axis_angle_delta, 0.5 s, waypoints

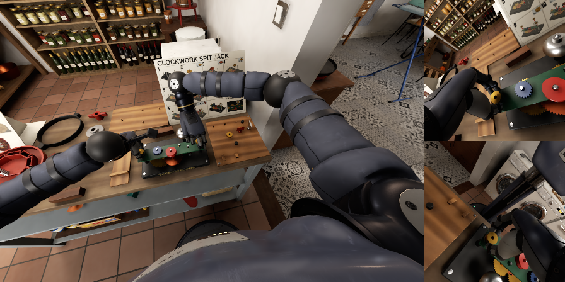R 461 -68 924, 0 1 -100, -99 -14 0, 22, tips 15 28 124, 23 66 125, 6 65 125, -10 40 64, -21 39 58. L 473 161 923, 0 0 -100, -99 -14 0, 22, tips 14 -28 124, 24 -65 126, 6 -65 125, -10 -40 64, -21 -39 58. Base. Camera 120 -20 1403, 55 -16 -82, -28 -96 0

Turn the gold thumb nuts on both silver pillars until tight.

right position: -0.1 -0.1 -0.1; rotation: -0.01 0.00 -1.00 45.2; gripper: 0.7; thumb: 0.1 1.2 -0.4; index: -0.1 -0.4 -0.1; middle: 0.0 -0.4 -0.2; ring: 0.0 0.0 -0.4; little: 0.1 0.1 -0.4
left position: 0.1 0.0 0.0; rotation: 0.01 0.00 -1.00 41.0; gripper: 0.6; thumb: 0.3 -1.9 -0.5; index: -0.2 0.9 -0.3; middle: 0.0 0.7 -0.3; ring: 0.0 0.0 -0.5; little: 0.1 -0.1 -0.4
base: 0.0 0.0 0.0
